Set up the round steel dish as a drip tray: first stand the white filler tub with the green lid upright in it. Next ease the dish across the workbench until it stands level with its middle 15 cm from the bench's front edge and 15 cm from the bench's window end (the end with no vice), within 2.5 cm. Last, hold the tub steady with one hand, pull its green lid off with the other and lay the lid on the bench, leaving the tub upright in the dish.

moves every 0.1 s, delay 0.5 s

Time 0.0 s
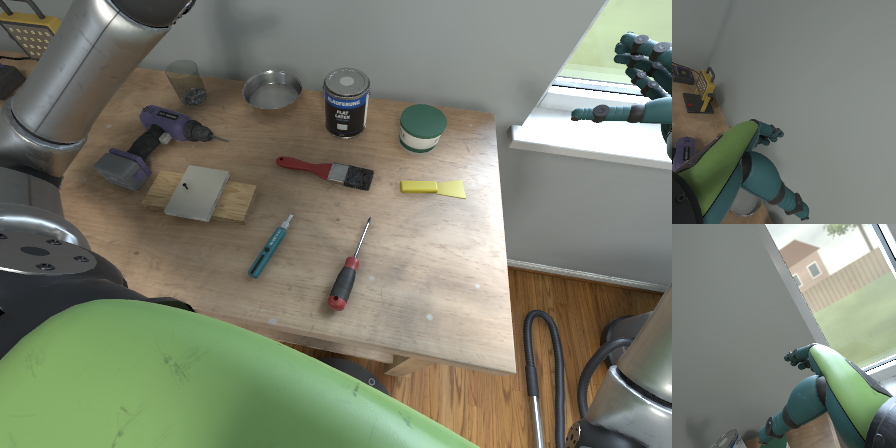C560 R588564342428521566557462573096t515488623i521606624m504606625r487607622l472604602e586621232 L461542386554528579583498444096t515512623i521394624m504394625r487393622l472396602e392581315

hold
Lt500501499i500498499
Lt500508497i500491496m500495498r500498499
Lt499515492i500484491m500490494r500492495l499495497
Lt501520487i500478485m500481487r500485490l499489492
Lt502517486m500481486r500483488l498482484
Lt499510491i500490490m500487490l499487487
Lt499505494i500495494m500493494r500492494
Lt499501498r500494495l499496495
Li500501501m500501501r500498498l500499499
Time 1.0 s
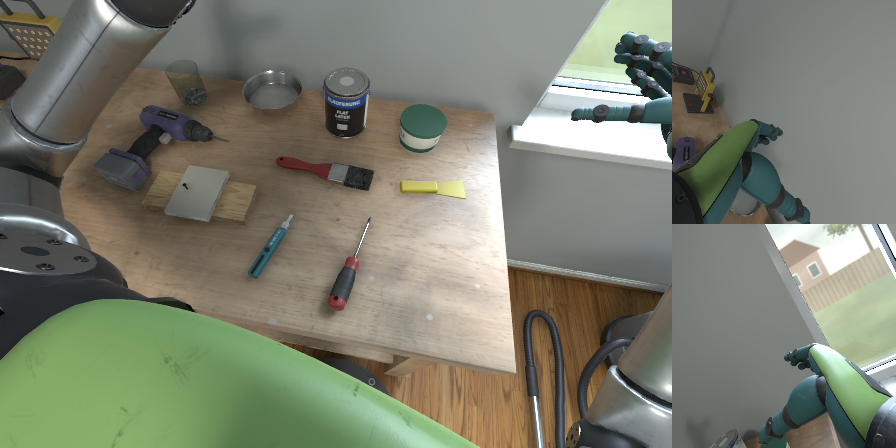C560 R588564342428521566556462573096t515488623i521606624m504606625r487607622l472604602e586621232 L461542386554528579583498444096t515519620i521389622m504389623r487391620l472395602e392581315

L507506500499502502500t500494506i500508507m500507506r500507506l501506505
L519515500498504504500t500488510i500512510m500512510r500512509l501505505
L529523500497507506500i500507505m500511508r500507506l501504504
L536528499496509508500i500506504m500506504r500505504l501502502
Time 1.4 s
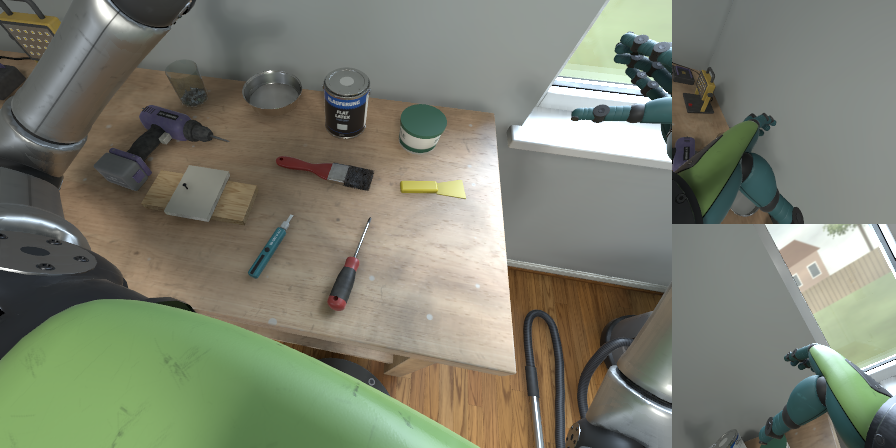C560 R588564342428521566556462573096t515488623i521606624m504606625r487607622l472604602e586621232 L461542386554528579583498444096t515536607i521371608m504371609r487374608l471379589e392581315

L540531499495510509500t500502499m500503502e519510510
L541532500495510510500t500503498m500501501r500502501e521509511
L541532500495510510500t500501499e523510511
L542531499495510509500t500497502e525511511
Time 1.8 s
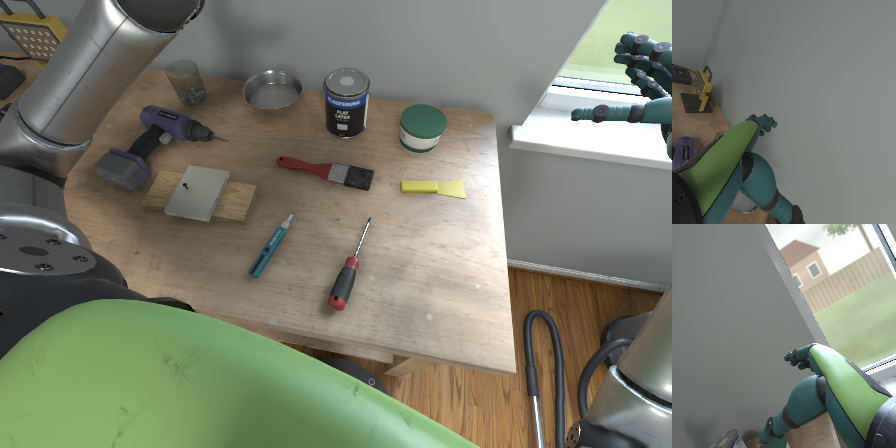C560 R588564342428521566556462573096t515488623i521606624m504606625r487607622l472604602e587621232 L465545386555531577581500442096t515531612i521377613m504376614r487377611l471383592e393582316

L542530499495510509500t500498501i500502501m500501500
L542530500495510510500t500491504i500506503m500503501
L542529500495510510500t500498501i500501500m500501500
L543529499495510510500t500501500i500498499m500499499
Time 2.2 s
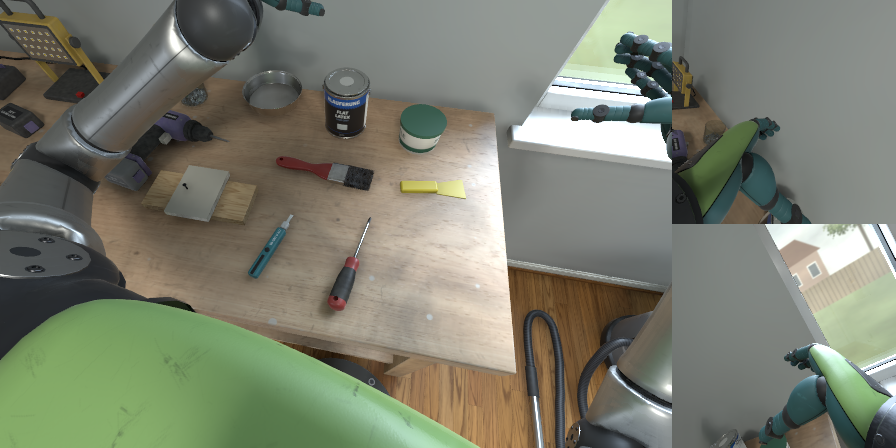C560 R587564342428521566556462573096t515488623i521606624m504606625r487607622l472604602e586621232 L482559386560544567572506431096t515527615i521383617m504383619r487382615l472385594e401586320

L543529499494510510500t500503499m500498499e529504509
L543529500494510510500e529502509
L544530500495511509500e531503508
L543530500495511509500
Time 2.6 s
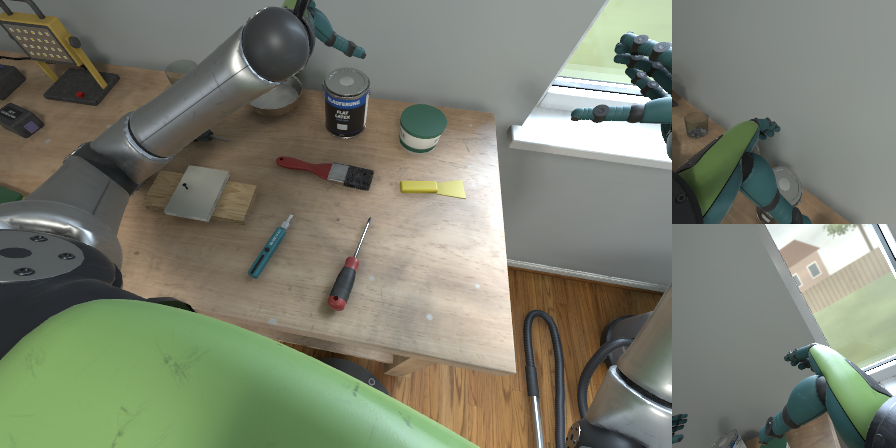C560 R588564342428521566556462573096t515488623i521606624m504606625r487607622l472604602e586621232 L500573385562558554560510420096t515523617i521385618m504384619r487382615l472385594e413591324

L541530500495510509500
L540529500496509509500
L536530499496508508500
L530528499496507507500
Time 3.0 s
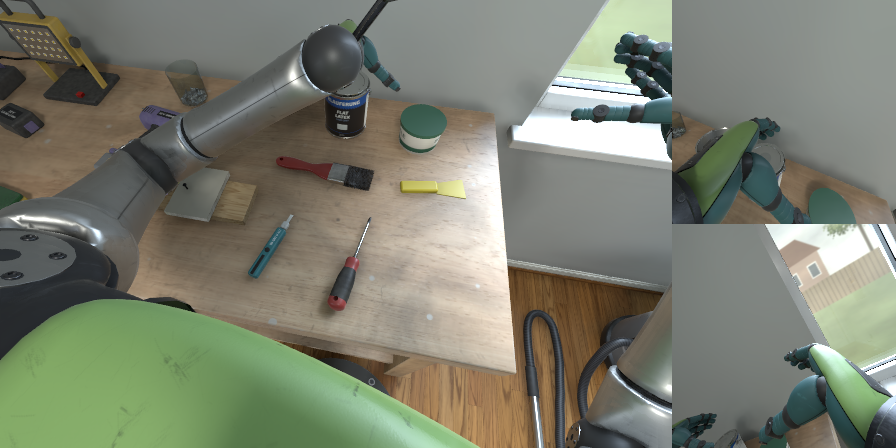C560 R588564342428521566556462573096t515488623i521606624m504606625r487607622l472604602e586621232 L519586384559571539545511412096t515523617i521383618m504383618r487382615l472385594e427594328

L522526499497505505500e517500500
L516523500499503503500
L510517500499502502500
hold
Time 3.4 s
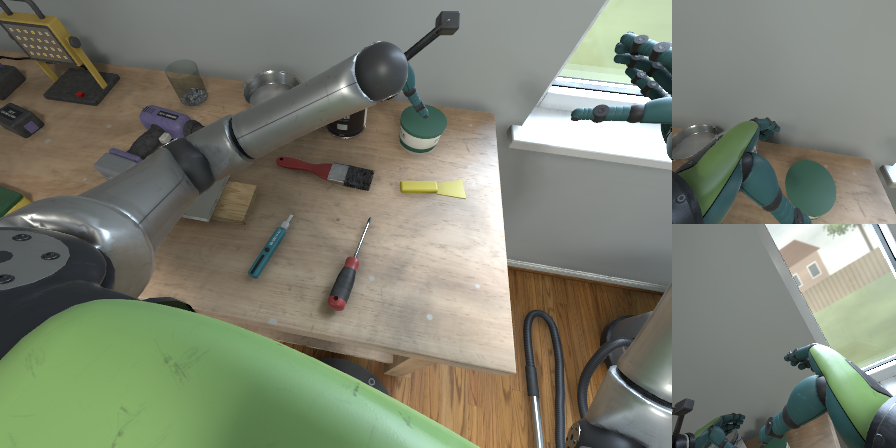C560 R587564342428521566557462573096t515488623i521606624m504606625r487607622l472604602e586621232 L537600384553581525530509405096t515523617i521383618m504383618r487382615l472385594e441595330

hold
hold
hold
L502509502
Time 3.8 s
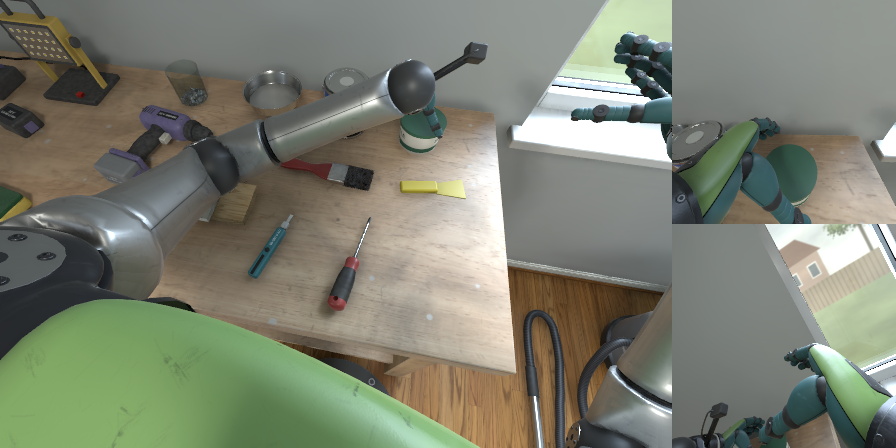C560 R587564342428521566556462573096t515488623i521606624m504606625r487607622l472604602e586621232 L547612383548586517521507403096t515523617i521383617m504383618r487382615l472385594e449596330

L503517504
L503519505
L503516504
L503513503
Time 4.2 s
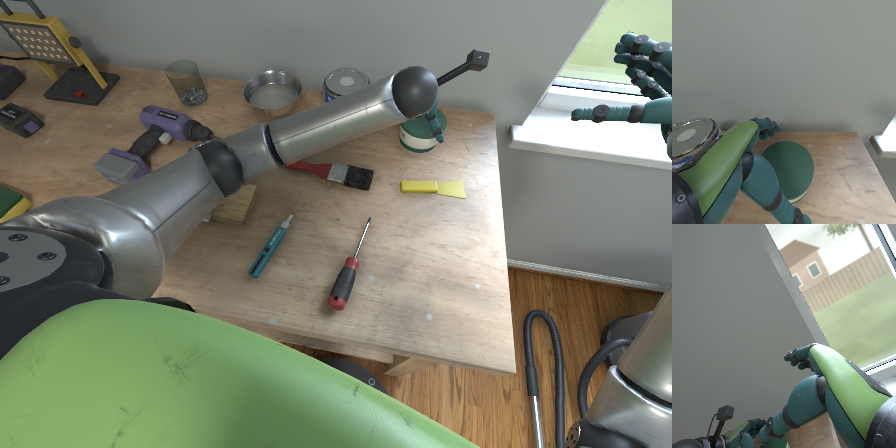C560 R588564342428521566556462573096t515488623i521606624m504606625r487607622l472604602e586621232 L548614383547587516520507402096t515523617i521383617m504383618r487382615l472385594e450596330

L502510503
L501505502
hold
L500500500
